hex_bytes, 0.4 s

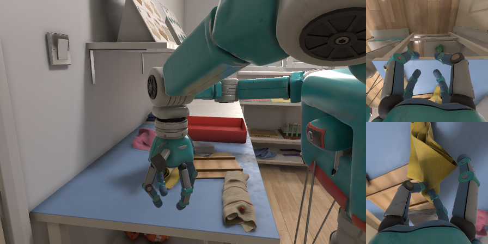R -31 307 778, 0 100 -1, -43 1 90, 0, tips 0 -7 121, 76 0 122, 0 7 120, -75 0 122. L -21 261 445, 0 100 0, -82 0 -57, 44, tips 0 29 123, 29 0 123, 0 -29 123, -28 0 123. Base. Camera 371, 0 24 97, 100 0 0

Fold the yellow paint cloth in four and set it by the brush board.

83E6F66ED8037FD90AFFF800800800800800800800800800800800800800800800800800800A6D800800800800800800800800800800800800800800800
